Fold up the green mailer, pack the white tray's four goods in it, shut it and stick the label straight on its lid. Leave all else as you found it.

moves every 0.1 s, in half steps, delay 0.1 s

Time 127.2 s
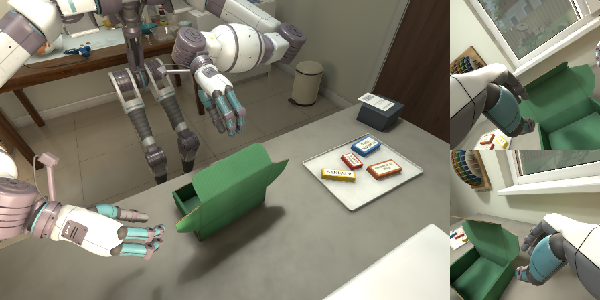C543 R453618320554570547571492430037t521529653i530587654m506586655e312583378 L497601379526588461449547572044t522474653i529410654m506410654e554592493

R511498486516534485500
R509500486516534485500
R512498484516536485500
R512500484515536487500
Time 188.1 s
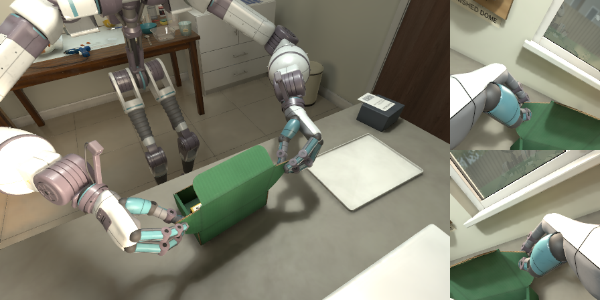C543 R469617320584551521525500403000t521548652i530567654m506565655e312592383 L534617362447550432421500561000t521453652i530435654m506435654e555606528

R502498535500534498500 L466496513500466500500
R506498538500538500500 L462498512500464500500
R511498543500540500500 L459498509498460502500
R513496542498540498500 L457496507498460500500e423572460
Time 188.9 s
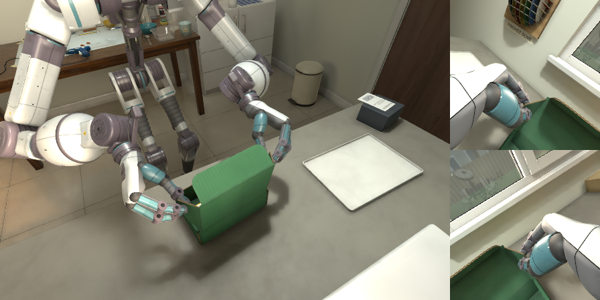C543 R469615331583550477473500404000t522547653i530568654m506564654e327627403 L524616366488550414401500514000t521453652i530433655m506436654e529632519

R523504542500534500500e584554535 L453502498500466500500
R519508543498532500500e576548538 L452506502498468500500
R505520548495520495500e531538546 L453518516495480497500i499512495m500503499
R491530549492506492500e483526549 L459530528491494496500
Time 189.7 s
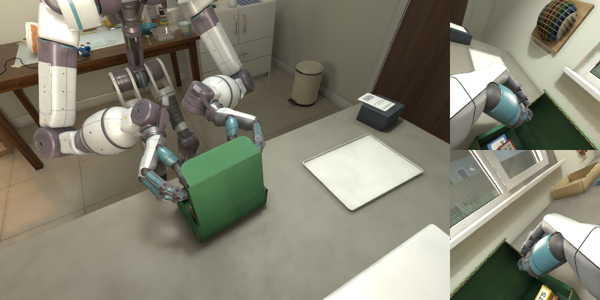C543 R468621345575542449446497416001t523547653i530570655m506565655e338643421 L511621373516542411401503484001t523454653i530431655m506435655e510645516

R489542522492496490500 L485540519489504495500e498510547
R488540518492496492500 L490540516489504495500e501506543
R489542514490496492500 L493542515487502493500t499485495m500505497e499504541
R491542512488496489500t499515495i499488496 L493542513485502493500
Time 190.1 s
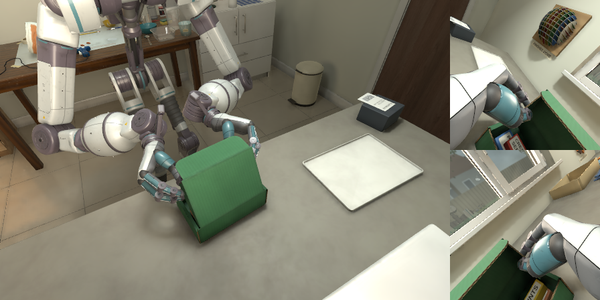C543 R464627349578532447446494416000t523547653i530569655m506565655e331645429 L509627378517533407401505484000t523454653i530432655m506436655e508647525

R496530507 L495530505
hold
hold
R506506501
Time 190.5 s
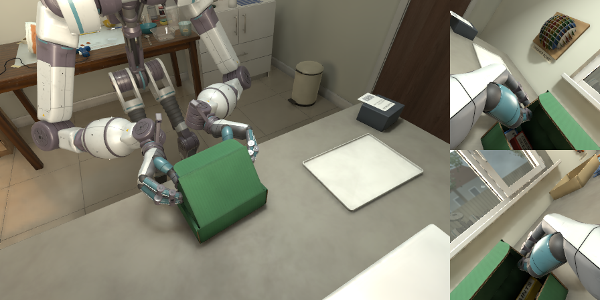C543 R462631350580525446446492416000t522547653i530568654m506565655e327645435 L509632380518525405402508484000t522454653i530433655m505436654e507648530

Rt500512496i500492497m500495497
Rt500504499i500497499m500498499
R503504503t500499500i500501500m500501500
R502504502e494496492
R502504502t500499500i500501500m500501500
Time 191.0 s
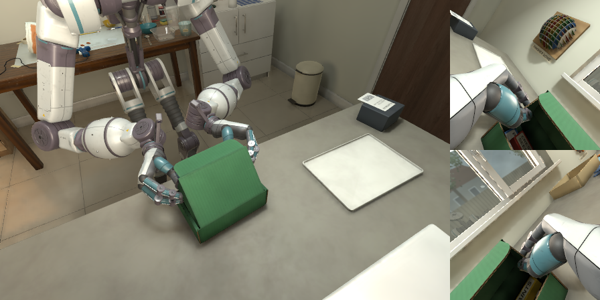C543 R462631350580525446446492416002t522546653i530569655m506566655e327645435 L509632380518525405402508484000t522454653i530433655m505436654e507648530

R499504504m500501500
R496502507t500497500i500502500m500503500
R489500514t500493499i500506499m500509499
R481498522t500491500i500510499m500513499
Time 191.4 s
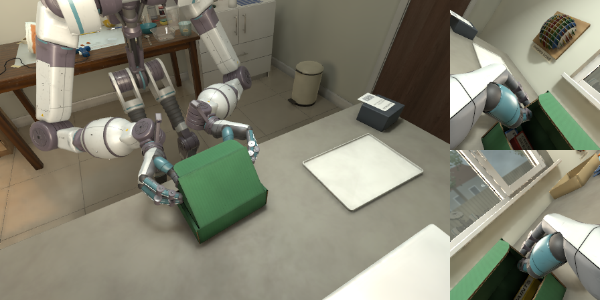C543 R462632351581526447447492416006t522544653i530572655m506568655e326645434 L509632380518525405402508484000t522454653i530433655m505436654e507648530

R475498529t500489500i500514498m500513499e470494516
R473498527500498502500t499489500i500512500m500512500e465488509
R470494507506492510500t500488500i500510501m500511500e450466476 L497502497500502500500
R465490490514484520500t500489500i500508501m500510500
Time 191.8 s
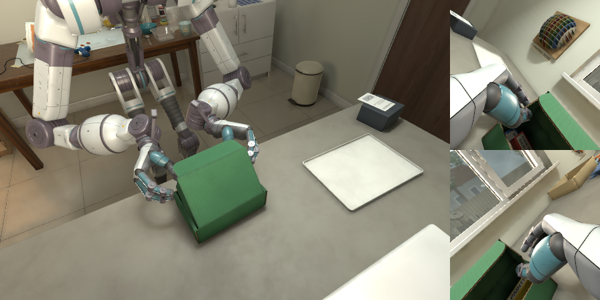C543 R457631356581526447447492415032t522532653i530586653m506583654e320644437 L509632380517525405402508484000t522454653i530433654m505436654e507648530

R462484479517478526500t500493500
R461488481518476529500t500497500
R461488481518476529500e426394411 L498504500
R464484479519476527500e434386411
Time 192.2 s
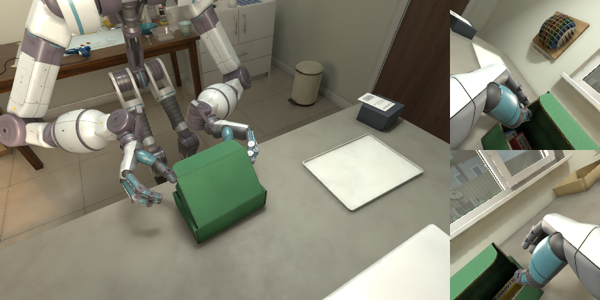C543 R450630355581544462461493408050t521523653i530593654m506593654e307630424 L509632379517525405402508484000t522454653i530433654m505436654e508648530

R469480481516476528500e445386416
R477476483514474528500
R491466486510474529500
R502458490506474530500
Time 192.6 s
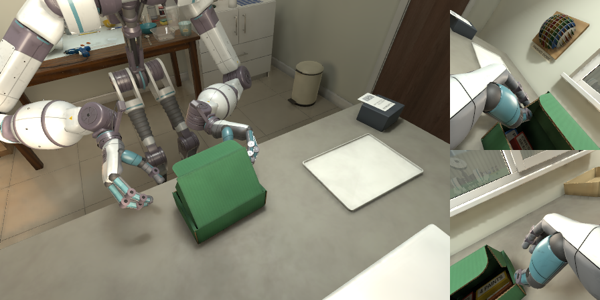C543 R444627352576562481478498402051t521522653i530594654m506593654e296607407 L509632379517525405402508484000t522454653i530433654m505436654e508647530

R513450495504472530500 Lt499485495m501504498
R519448496502472529500
R524446495500472529500
R527448498500472529500
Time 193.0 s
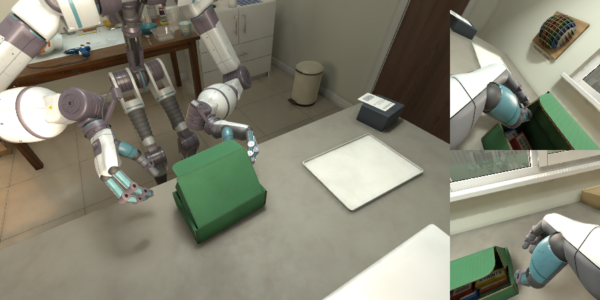C543 R446618351564577496497497400051t521522653i530594654m506593654e298594395 L509632379517525405402508484000t521454653i530433654m506436654e507648530

R531452501502472529500
R538458504502474529500e566486445
R549466511500474529500e582496445
R558474515500474529500e598504446
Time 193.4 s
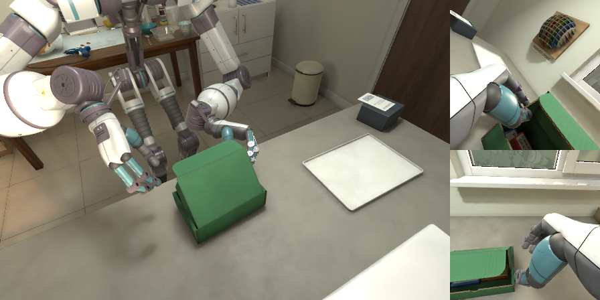C543 R451609352546589507517499402051t521522653i530594654m506593654e308590384 L509632379517525405402508484000t522454653i530433654m506436654e507648530

R572488525501474531500e617512446
R583496531499476531500e632512450
R592502537499476531500e641510456
R594502538499476531500e642502462
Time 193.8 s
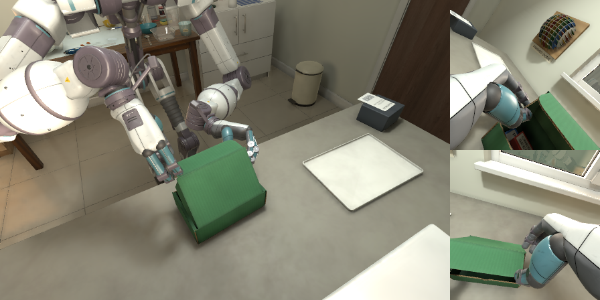C543 R464606358524596513535504406051t521522653i530594654m506593654e332592373 L509632379517525405402508484000t521454653i530433654m506436654e507648530

R594504538499474531500e642492469
R590508537498476528500e636488477
R578516534495480521500
R565528531493486515500
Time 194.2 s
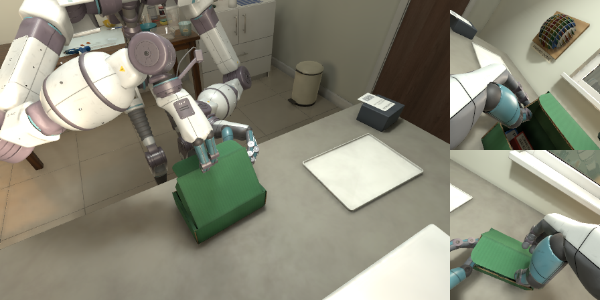C543 R482607366500599515549512414051t521522653i530594654m506593654e361591367 L509632379517525405402508484000t521454653i530433654m506436654e507648530

R542538524489492504500
R525540518487496495500
R508528508
Ri500499500
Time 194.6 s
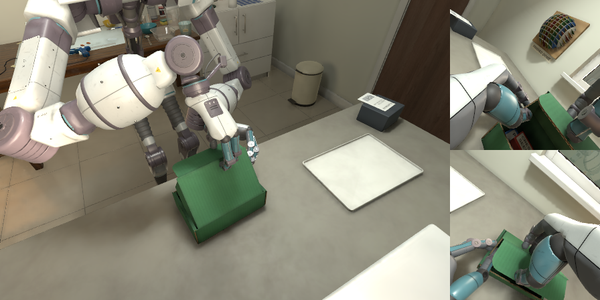C543 R492614371494600507555509417051t521522653i530594654m506594654e372593367 L509632379517525405402507484000t521454653i530433654m506436654e507648530

hold
hold
Rt500501500 Lt500492498i500505498m500502499
L500500500t500499500i500499500m500500501
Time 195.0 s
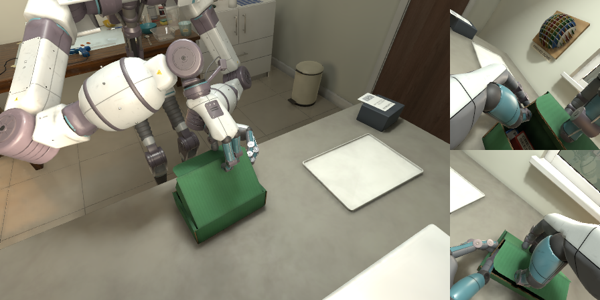C543 R492615371496600506555507417051t521522653i530593654m506594654e371594368 L508632380517525405402508484000t521454653i530433654m506436654e507648531

L500500502t500501500m500499500
Rm499498501 Li500499500
L499498504t500500499m500499499
L498498508t500501500i500499500m500498500
L492498519t500504500i500495500m500495500
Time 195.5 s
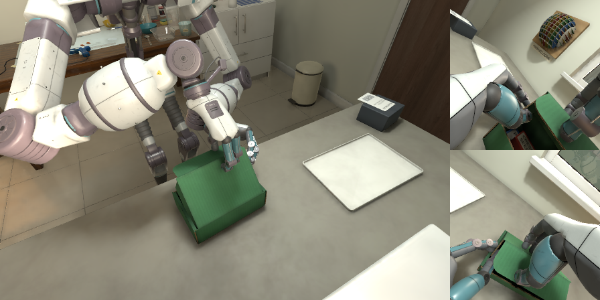C543 R492615371496600506555507417051t521522653i530593654m505593655e371594368 L508632380517525405401508485004t521457653i530431655m506434654e508648531

Rm500499500 L487500530t500509500i500490500m500488500
L484500535t501512499i500488500m500486500e500500529
L488498534502502500500t501512500i500488500m500486500e508496528
Rm501499500 L506492530512510501500t501510500i500489500m500488500e534482530
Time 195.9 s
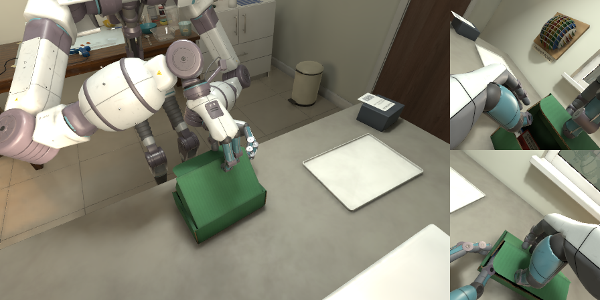C543 R492615371496600506555507417050t521523653i530593654m505593655e371594368 L506632385516526405401508485021t521464653i530423654m506424654e507648536

L522492528524518503500t500510500i500489500m500489500e564466533
L533486526532524505500i500491500m500491500e583450531
Rm500499499 L535488526534526506500t500504500e588442530
L533486526532526503500e588434526
